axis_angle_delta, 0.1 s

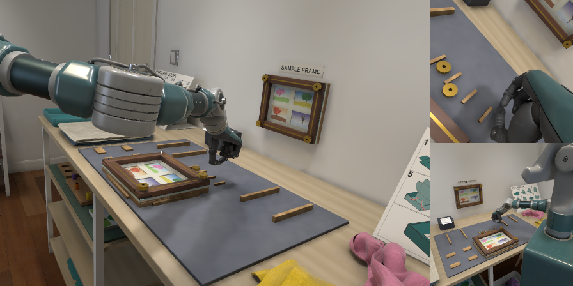R 562 -467 875, 1 1 -100, 99 -15 1, 5, tips 17 32 107, 18 59 108, 6 45 64, -10 42 57, -22 42 52. Base. Camera -231 -837 1188, 86 43 -27, 47 -88 10

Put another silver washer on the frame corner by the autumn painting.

position: -1.1 3.0 0.1; rotation: 0.01 0.00 1.00 14.2; gripper: 0.0; thumb: 0.0 0.3 -0.2; index: 0.1 -0.5 -0.2; middle: 0.0 0.0 0.0; ring: 0.0 0.0 0.0; little: 0.0 0.0 0.0
base: 0.0 0.0 0.0
